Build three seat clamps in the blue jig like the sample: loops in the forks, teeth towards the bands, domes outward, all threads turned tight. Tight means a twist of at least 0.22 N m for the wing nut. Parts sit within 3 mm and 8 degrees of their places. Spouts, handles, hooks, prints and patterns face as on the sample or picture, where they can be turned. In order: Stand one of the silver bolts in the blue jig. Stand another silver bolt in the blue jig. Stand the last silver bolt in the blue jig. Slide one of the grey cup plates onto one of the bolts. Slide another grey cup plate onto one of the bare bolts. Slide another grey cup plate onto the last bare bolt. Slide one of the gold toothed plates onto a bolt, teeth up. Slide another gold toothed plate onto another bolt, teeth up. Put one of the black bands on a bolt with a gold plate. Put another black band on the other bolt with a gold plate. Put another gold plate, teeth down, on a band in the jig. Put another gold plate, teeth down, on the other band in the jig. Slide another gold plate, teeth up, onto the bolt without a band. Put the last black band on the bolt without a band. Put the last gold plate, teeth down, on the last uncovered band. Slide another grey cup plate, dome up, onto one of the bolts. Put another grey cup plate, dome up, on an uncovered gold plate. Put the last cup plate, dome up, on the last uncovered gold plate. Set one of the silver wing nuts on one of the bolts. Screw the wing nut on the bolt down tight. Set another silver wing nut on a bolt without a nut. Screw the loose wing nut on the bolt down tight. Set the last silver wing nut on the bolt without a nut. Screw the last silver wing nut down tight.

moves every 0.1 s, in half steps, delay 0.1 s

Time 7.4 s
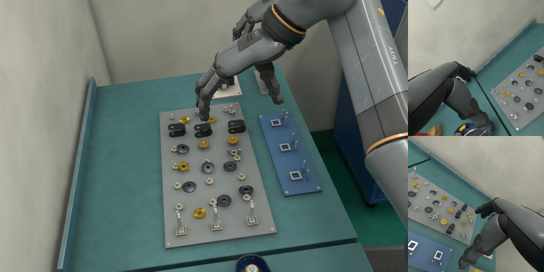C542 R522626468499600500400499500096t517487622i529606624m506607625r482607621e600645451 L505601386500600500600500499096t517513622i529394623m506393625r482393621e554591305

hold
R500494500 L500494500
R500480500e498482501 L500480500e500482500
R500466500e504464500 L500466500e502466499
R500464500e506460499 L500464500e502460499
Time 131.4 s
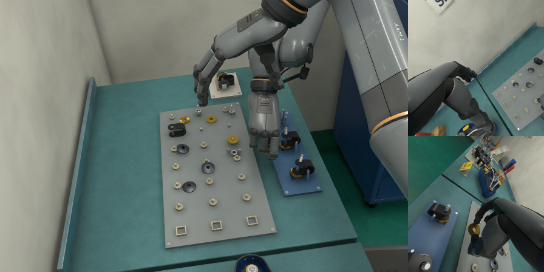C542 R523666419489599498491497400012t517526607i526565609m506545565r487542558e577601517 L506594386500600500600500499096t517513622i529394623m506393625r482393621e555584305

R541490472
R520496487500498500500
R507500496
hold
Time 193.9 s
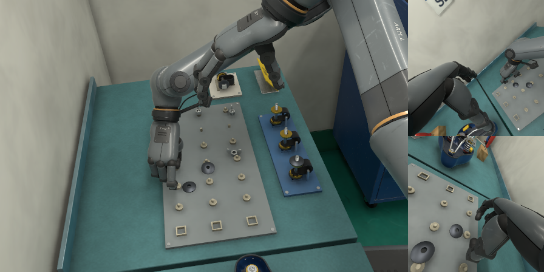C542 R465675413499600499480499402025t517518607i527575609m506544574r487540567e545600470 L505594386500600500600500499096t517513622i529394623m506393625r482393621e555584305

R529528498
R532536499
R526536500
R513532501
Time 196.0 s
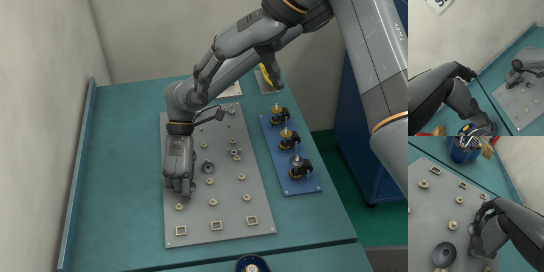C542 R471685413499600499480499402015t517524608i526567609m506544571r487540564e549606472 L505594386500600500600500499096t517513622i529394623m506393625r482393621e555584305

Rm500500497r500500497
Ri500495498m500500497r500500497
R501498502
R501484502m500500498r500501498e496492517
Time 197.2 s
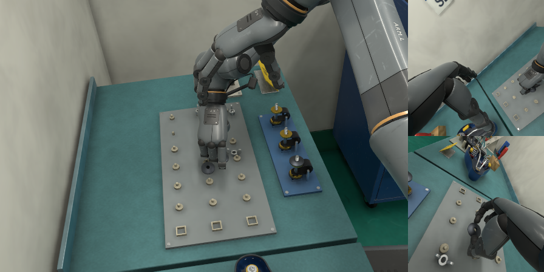C542 R494672425498600499486499401015t517524608i526567609m506544566r487541558e562604502 L506594386500600500600500498096t517513622i529394623m506393625r482393621e554584305

R599474549499490498500e562466577
R596472548499492498500
R591474547501494497500
R572480535502494499500
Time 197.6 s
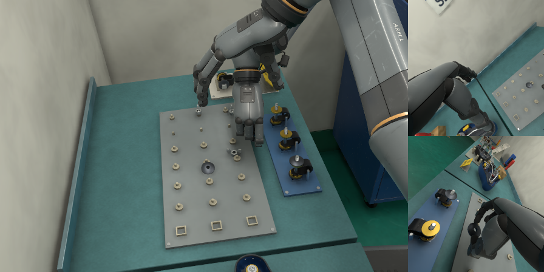C542 R518666437498600499492499400015t517524608i526567609m506544566r487541558e579595522 L505594386500600500600500498096t517513622i529394623m506393625r482393621e554584305

R548488524
R522494512
R507498503
R500500500499500498500
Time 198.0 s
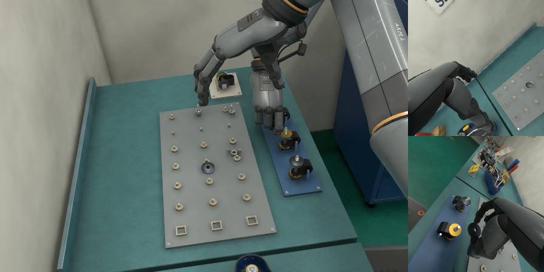C542 R524664440498600500494500400015t517524608i526567609m506544566r487541558e584591526 L505594386500600500600500499096t517513622i529394623m506393625r482393621e554584305

hold
hold
R518502503
R535506507501500502500
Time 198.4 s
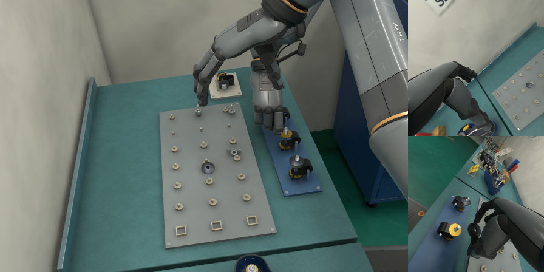C542 R526665440499600499494499400015t517524608i526567609m506544566r487541558e585591526 L505594386500600500600500499096t517513622i529394623m506393625r482393621e554584305

R540510508
R535512507502500503500
R518510503
R504508500
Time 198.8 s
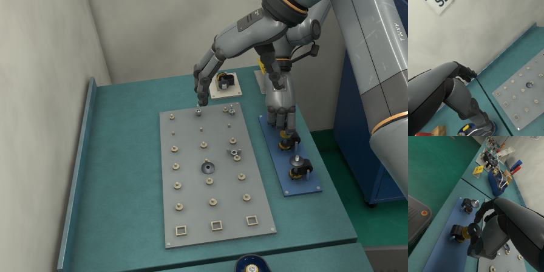C542 R532667442497600500493500400015t517524608i526567609m506544566r487541558e589590528 L506594386500600500600500499096t517513622i529394623m506393625r482393621e554584305

R496506498
R496506498
R499504498
R500504500
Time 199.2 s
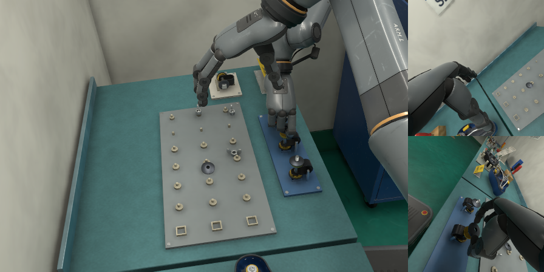C542 R532668441497600500494500400015t517524608i526567609m506544566r487541558e589591528 L505594386500600500600500499096t517513622i529394623m506393625r482393621e554584305

R500504500
R500504500
hold
hold
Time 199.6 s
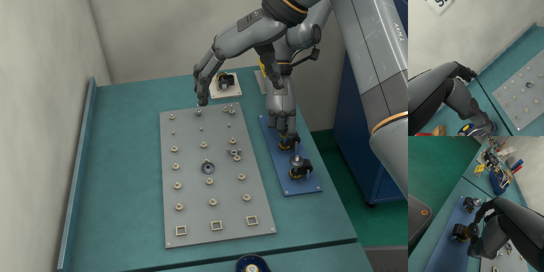C542 R532669441497600500493500400015t517524608i526567609m506544566r487541558e589591527 L505594386500600500600500499096t517513622i529394623m506393625r482393621e554584305

hold
R500506500497500514500
R500512500494500525500
R506514501493500530500
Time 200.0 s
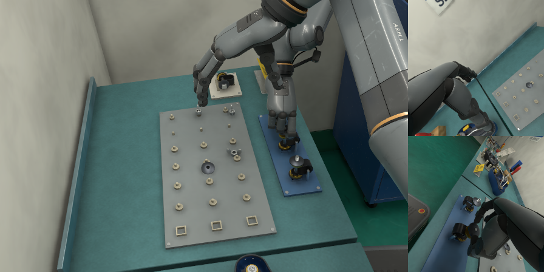C542 R531670441488599498494498400015t517524608i526567609m506544566r487541558e592591528 L505594386500600500600500499096t517513622i529394623m506393625r482393621e554584305

R506512501494500528500
R504508500495500518500
hold
hold
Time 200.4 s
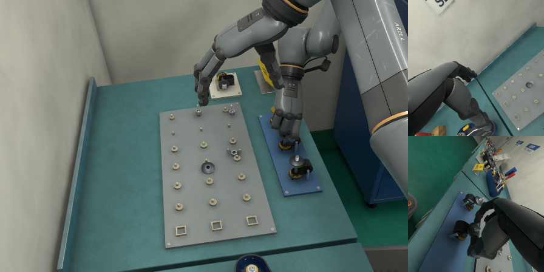C542 R532672441475597495494493400015t517524608i526567609m506544566r487541558e598592529 L506594386500600500600500499096t517513622i529394623m506393625r482393621e554584305

hold
hold
Rt501502499i500496498m500501499r500501500
Rt500501500i500499500m500500499r500501500
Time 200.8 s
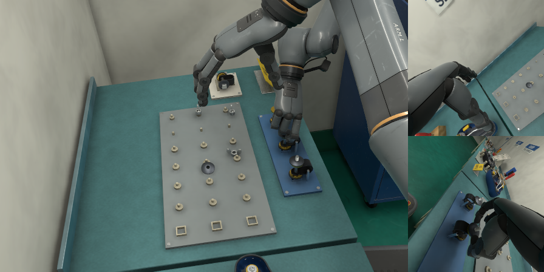C542 R532672441475597495494493400015t517524608i526567609m506544566r487542558e598592529 L506594386500600500600500499096t517513622i529394623m506393625r482393621e554584305

Rt500499500i500501500m500499500r500499500
Rt500498500i500502500m500499501r500499500
Rt500497500i500503500
Rt500493500i501507500m500500504r500499504
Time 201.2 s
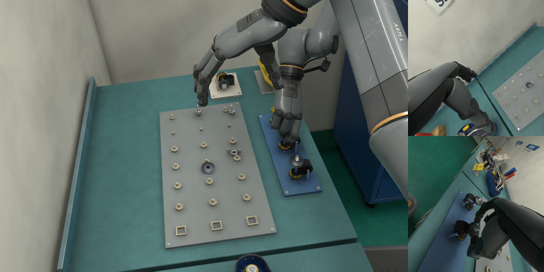C542 R532672441475597495494493400017t517522608i526568609m506543566r487541558e598592529 L505594386500600500600500499096t517513622i529394623m506393625r482393621e554584305

Rt500495500m500500506r500499506
Rm500500506r500499506
Rm500501505r500500504
hold
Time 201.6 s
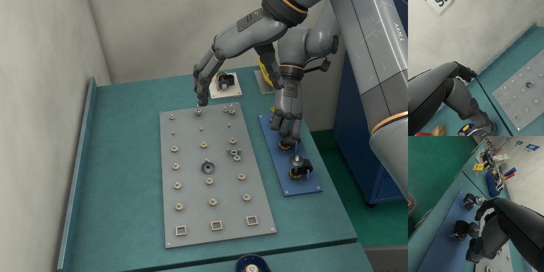C542 R532672441475597495494493400025t517517608i527575609m506543572r487540565e598592529 L505594386500600500600500499096t517513622i529394623m506393625r482393621e554584305

Rt501501500
Rr500500501
R498496501
R490480499
R476468496502502499500
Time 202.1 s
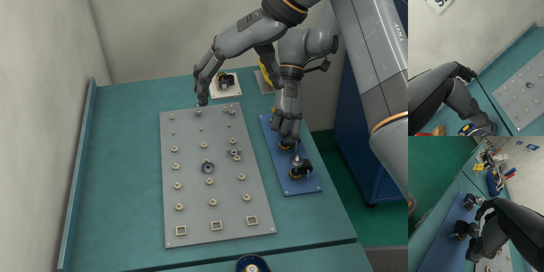C542 R531671441475597495494493400025t518518608i527575609m506544574r487540566e597591529 L505594386500600500600500499096t517513622i529394623m506393625r482393621e554584305

R441472489502514499500
R412488484503528498500
R402504483505538497500
R408514485507544496500
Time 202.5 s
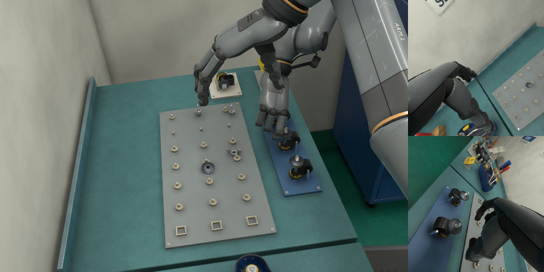C542 R518667439476597500481495402025t518518608i527575609m506544574r487540566e590599524 L506594386500600500600500499096t517513622i529394623m506393625r482393621e554584305

R417518484507548496500
R421518483508548497500
R421518483508548497500
R417518484508546497500
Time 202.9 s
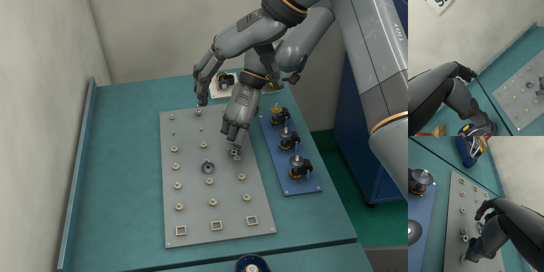C542 R502670437481598511452500412025t518518608i527575609m506544574r487540567e585610515 L505594386500600500600500499096t517513622i529394623m506393625r482393621e554584305

R411520483509546499500
R414520483509542499500
R430518487507530500500
R451512490506518501500
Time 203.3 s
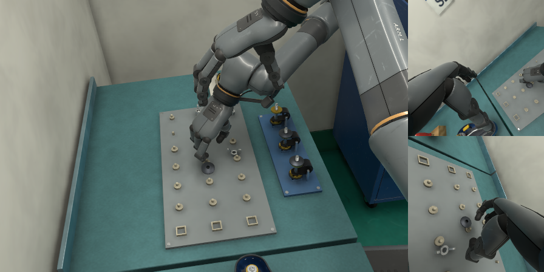C542 R482675433490597522425507435025t518518608i527575609m506544574r487540567e573620495 L505594386500600500600500499096t517513622i529394623m506393625r482393621e554584305

R475506494
R493502500501502502500
hold
hold
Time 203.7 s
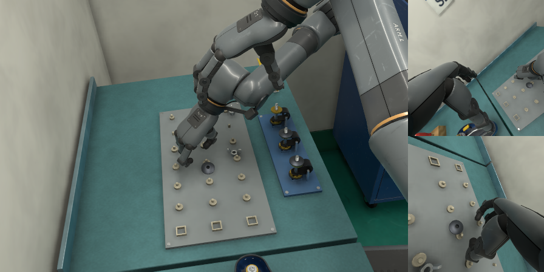C542 R478676432491597524421508439025t518518608i527575609m506544574r487540567e571620492 L505594386500600500600500499096t517513622i529394623m506393625r482393621e554584305

R511508488501500502500
R521516477502500503500
R526526474500500504500
R525530480500500504500
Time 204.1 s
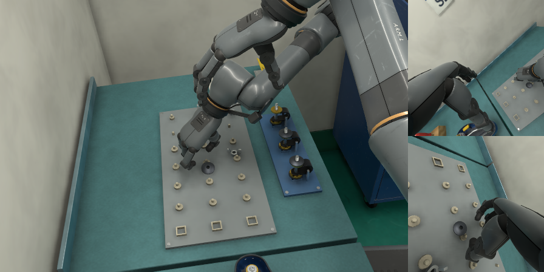C542 R480678429489596525421507439025t518518608i527575609m506544574r487540567e573622491 L505594386500600500600500499096t517513622i529394623m506393625r482393621e554584305

R515530490
R504526500
R499514503
hold
